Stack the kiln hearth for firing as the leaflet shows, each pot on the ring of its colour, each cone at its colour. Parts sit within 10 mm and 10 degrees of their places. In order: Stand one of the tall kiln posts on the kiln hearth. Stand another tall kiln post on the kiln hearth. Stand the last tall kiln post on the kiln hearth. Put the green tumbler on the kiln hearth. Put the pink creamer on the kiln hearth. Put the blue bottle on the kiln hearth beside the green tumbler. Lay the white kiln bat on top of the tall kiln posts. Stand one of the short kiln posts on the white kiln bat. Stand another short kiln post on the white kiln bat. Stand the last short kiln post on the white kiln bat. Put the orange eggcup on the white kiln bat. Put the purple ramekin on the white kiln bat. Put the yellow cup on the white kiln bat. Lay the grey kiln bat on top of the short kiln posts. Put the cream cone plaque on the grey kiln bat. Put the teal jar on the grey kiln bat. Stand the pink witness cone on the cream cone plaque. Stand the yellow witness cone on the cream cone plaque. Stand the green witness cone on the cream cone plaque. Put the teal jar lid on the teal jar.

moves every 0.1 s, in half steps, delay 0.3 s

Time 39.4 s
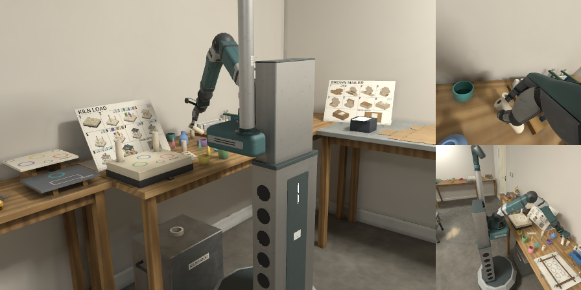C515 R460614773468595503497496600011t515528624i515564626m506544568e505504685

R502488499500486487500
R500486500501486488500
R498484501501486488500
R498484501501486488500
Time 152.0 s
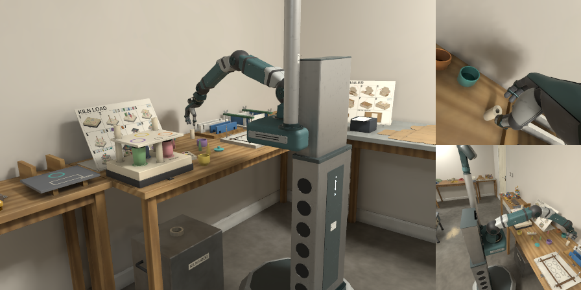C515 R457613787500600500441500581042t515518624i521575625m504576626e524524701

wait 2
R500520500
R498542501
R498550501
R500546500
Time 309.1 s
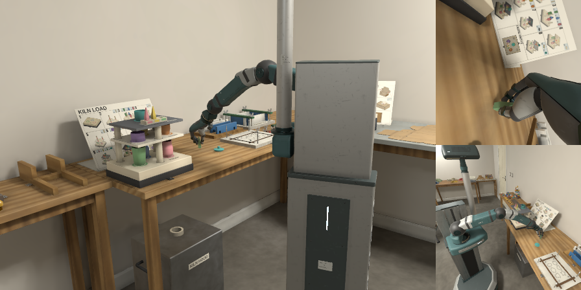C515 R472623719512592537405500531006t515536625i522559626m504554625e549532637

R500480500t501506498m500500501
hold
hold
hold
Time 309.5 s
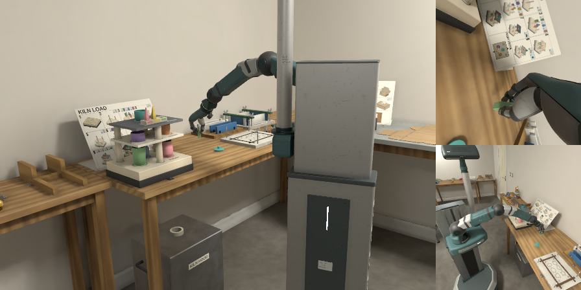C515 R472611718512592537405500531006t515536625i522559626m504554625e550525636

hold
B499500499
B495500497
B489500493
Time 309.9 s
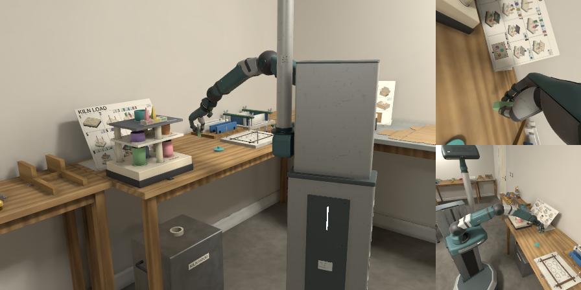C515 R472610718512592537405500531006t515536624i522560626m504555626e550524635

B483500488
B477500484
B471501480
R502498499 B466501476
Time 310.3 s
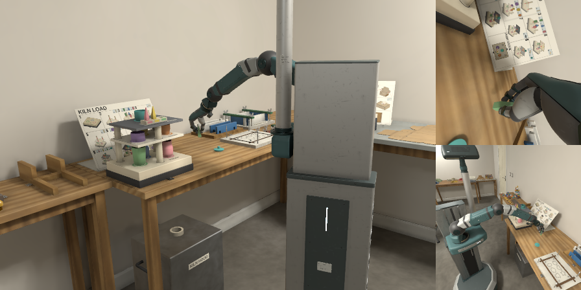C515 R472610717513592537405500532006t515536624i522560626m504555626e550524634

B462501474
B457501472
B452501469
R500498500 B448502466
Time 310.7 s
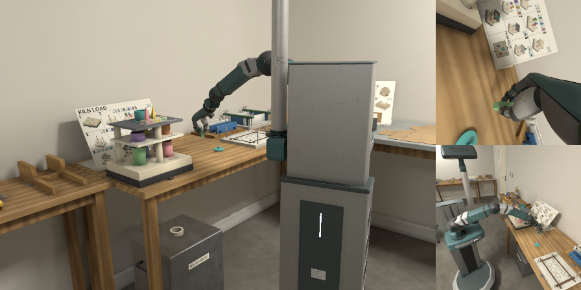C515 R477610713515592536408500538006t515536624i522560626m504555626e549524626

B444502462
B440502461
Rt502504499i499494499m500499499 B436502460
B434503457
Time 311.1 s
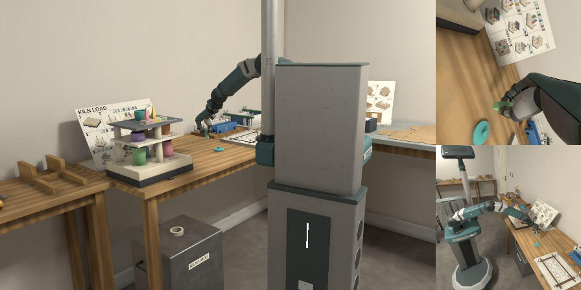C515 R483610705519592534412500548006t515536624i522560626m504555626e546524612

B432503455
R503500501 B430503456
B429503456
B428503453
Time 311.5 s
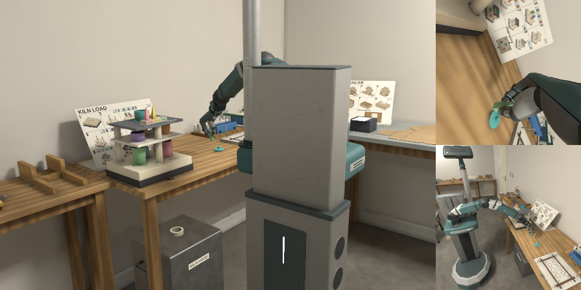C515 R489610694523592532419500559006t516536625i521559626m504554625e539524594

B428504453
B427504453
B427503455
B429503456
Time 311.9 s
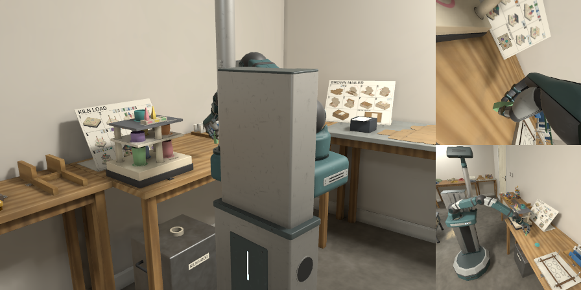C515 R494610681527592528428500569006t516536625i521559626m504554625e529524574

B431503455
B432503455
R500500500 B434503457
B437503460
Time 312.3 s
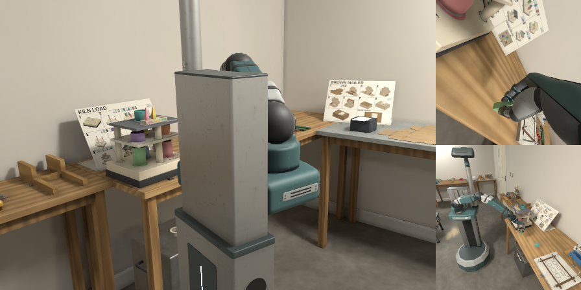C515 R496610667531592524439500579006t516536625i521559626m504554625e516524556

Rt500505499 B440503462
B443503464
B448502468
R500500500 B452502472
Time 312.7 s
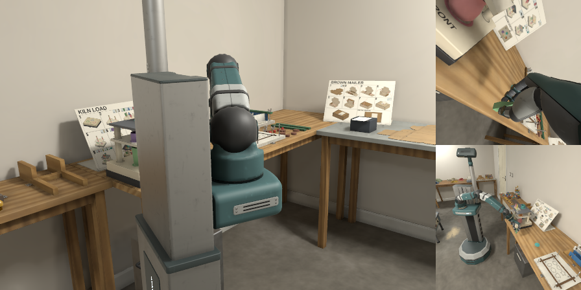C515 R498610654534592520450500587006t516536625i521559626m504554625e503524542

B456502473
B461502475
R500500500 B466501480
B472501484
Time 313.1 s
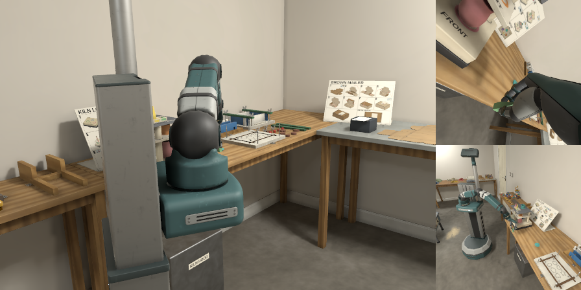C515 R497610644536592516459500591006t515536625i521559626m504554625e490524531

R498500501 B477501486
B483501490
B489501494
B495501497
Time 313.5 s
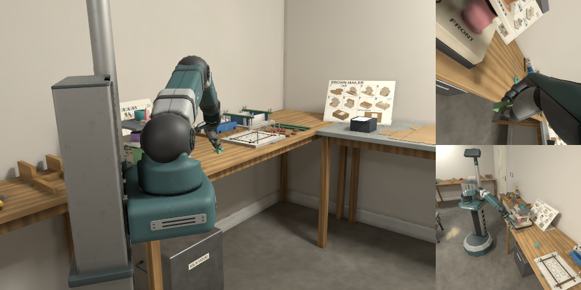C515 R496610638537592514465500594006t515536625i521559626m504554625e481524525

hold
hold
hold
hold
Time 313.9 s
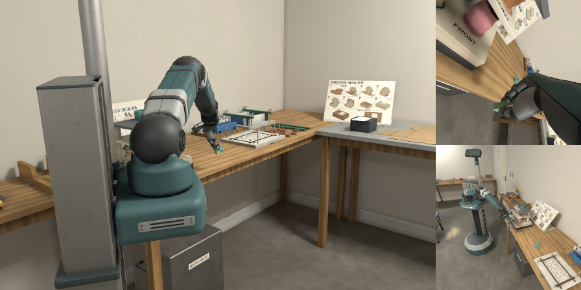C515 R494610636537592513466500594006t515536625i521559626m504554625e477524523

hold
hold
hold
hold
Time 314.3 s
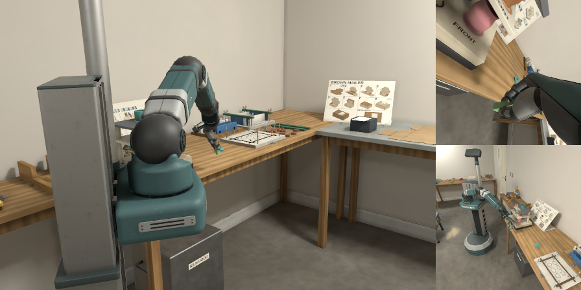C515 R495610636537592513466500594006t515536625i521559626m504554625e478524523

R500466500 B500500500
R500430500
R496408497
R492404497
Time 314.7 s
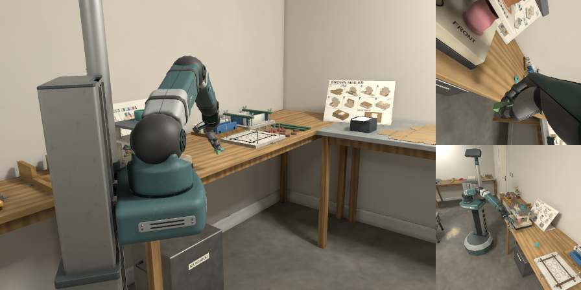C515 R495610636537592513467500594006t515536625i521559626m504554625e478524523

R479406499498498501500
R461412497498496501500
R440424497497494504500
R422442497497492504500
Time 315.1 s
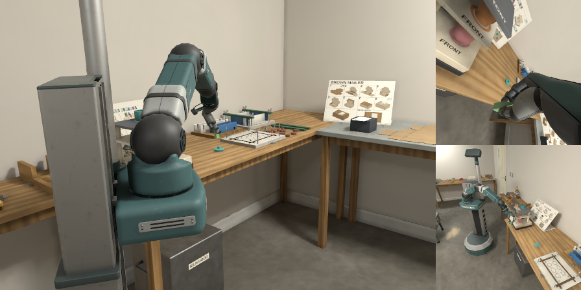C515 R494590636537592513466500594006t515536625i521559626m504554625e477516520

R412456495497492504500
R406462496497490504500
R405466494497490504500
R403466495496490504500
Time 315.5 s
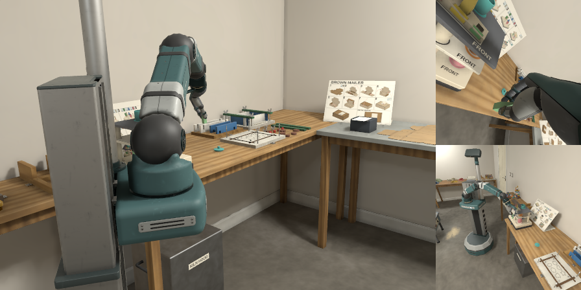C515 R479575636534593514461501592006t515536625i521559626m504554625e472509516

R404466497496490504500
R404468497497490504500
R405470494497492504500
R412480495497492504500
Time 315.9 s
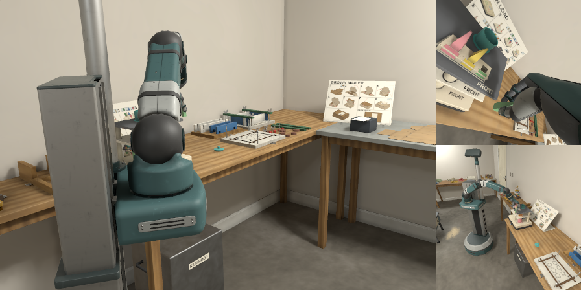C515 R459567635530594514454502589006t515536625i521559626m504554625e464507515

R443506498
R475528499498498501500
R491522500
R496508497
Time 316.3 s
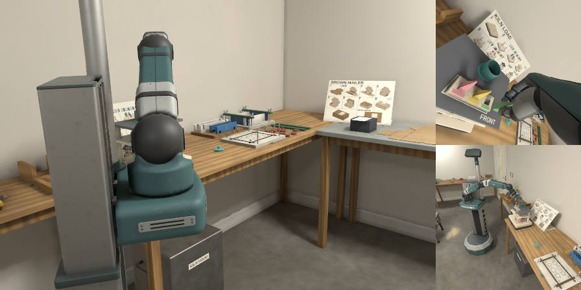C515 R440562634527595514449503586006t515536625i521559626m504554625e457509516

hold
hold
hold
hold
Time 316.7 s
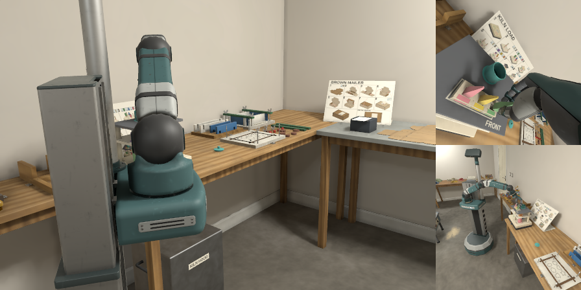C515 R438566634527595513448503586006t515536625i521559626m504554625e455511517

R500500500
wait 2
R496500502496496496500
R492502502490492494500
R494504501
R498504501497498499500
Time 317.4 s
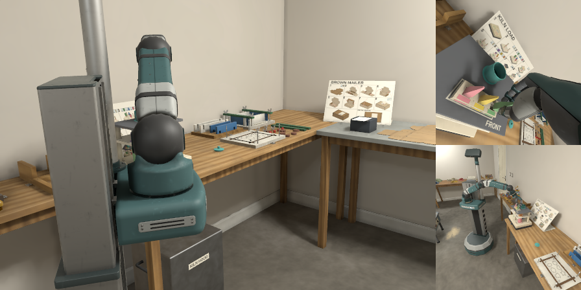C515 R438566634527595513448504585006t515536625i521559626m504554625e455510517

R502504499
R500508500
R501506502
R502502504
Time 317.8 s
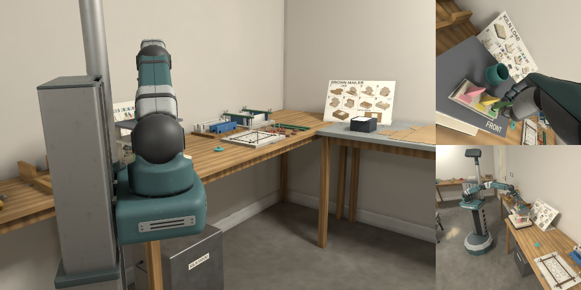C515 R437567634529595509445509583006t515536625i521559626m504554625e454516519

R504500503
R501502502
R500504500500500500500
R500504500
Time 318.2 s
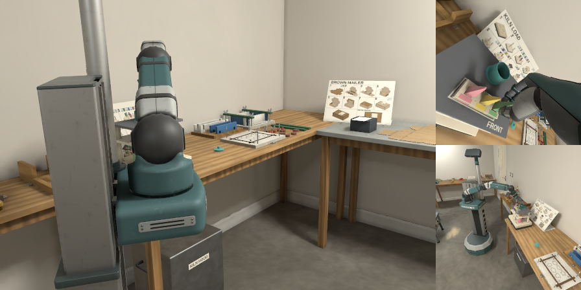C515 R437568635529595509445509583006t515536625i521559626m504554625e454517520

hold
R501502497
hold
R500498500
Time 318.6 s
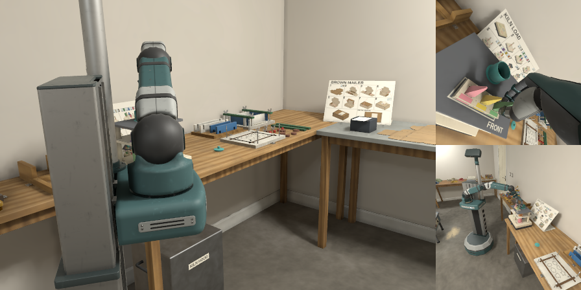C515 R437569635530595509445509583006t515536625i521559626m504554625e454518520

hold
hold
R500502496512500501500
R502504490521500503500
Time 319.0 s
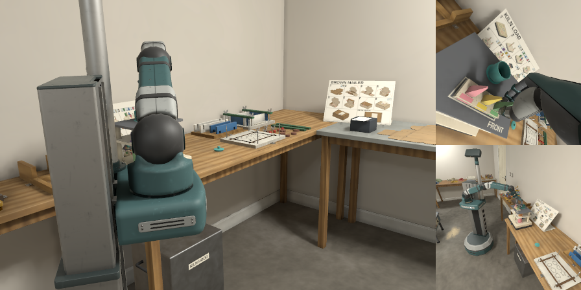C515 R437569635530595509445509583006t515536625i521559626m504554625e454517520

R502502486522500504500
R502504490520500504500
R500504496513500503500
hold
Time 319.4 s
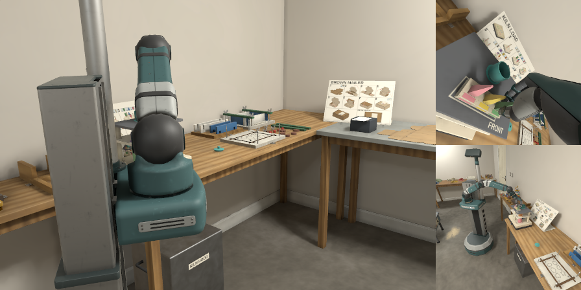C515 R437569634528594519445499584006t515536625i521559626m504554625e455509516

hold
hold
Rt502504499i500497499
Rt501501500i500499500
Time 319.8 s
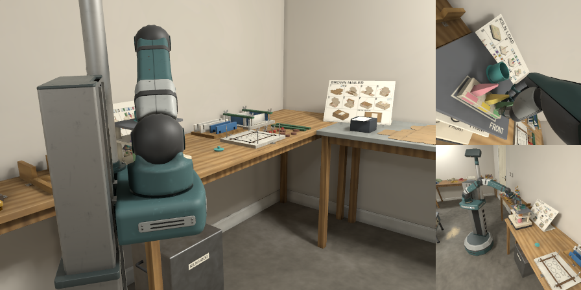C515 R437570633527593526445492583006t515536625i521559626m504554625e456503512

Rt500499500i500501500m500501500
Rt500497500i500503500m500504500
Rt500495500i500505500m500506500
Rt500490499i500509499m500512500
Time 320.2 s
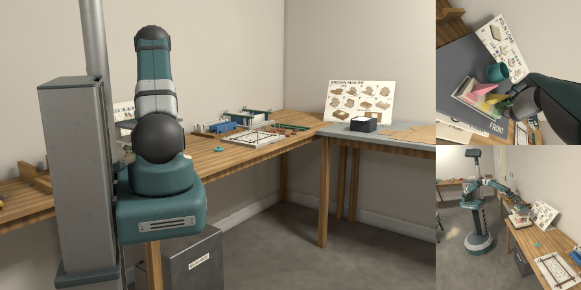C515 R437570633527593526445492583007t515535625i522560627m504554625e456503512

Rt500493499i500506499
Rt500496499i500502499m500506500
hold
Rt500501500
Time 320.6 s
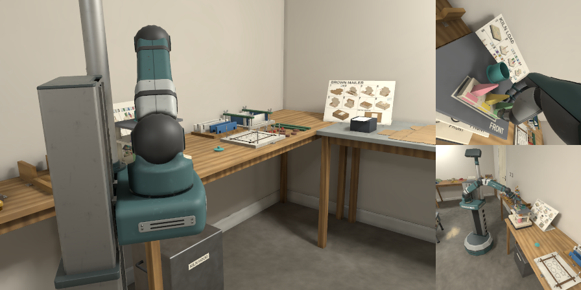C515 R437570633527593526445492583022t515528625i522566626m504563625e456503512

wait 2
R502464499t500498500i500502500m500502500
R505430497
R524422495499506503500
R550440493497512504500
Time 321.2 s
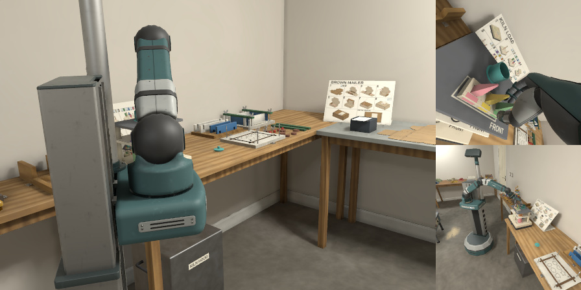C515 R437569633527593526445493583025t515527624i522567625m504567625e456503512

R572484493496518506500
R587528490496522509500
R596546490496524509500
R596550490496524509500
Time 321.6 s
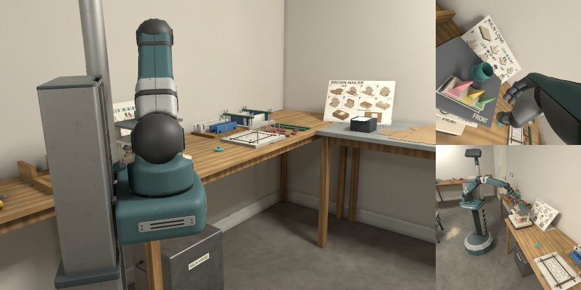C515 R445555632526594524451492587029t515525624i522569625m504568625e458499509

R595550488496524509500
R595550488496524509500
R595550488497524508500
R597550487497524508500
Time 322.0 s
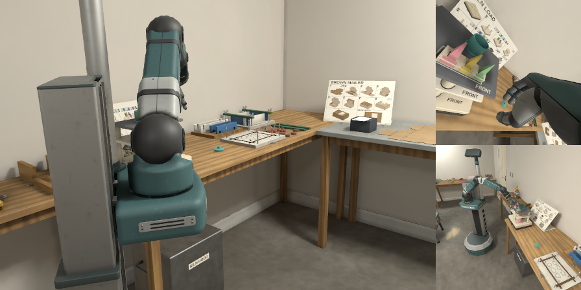C515 R465565629523596516468492594029t515525624i522569625m504569625e465498508

R597548487497524508500
R595550488497524508500
R595550488497524508500
R597550487497524508500
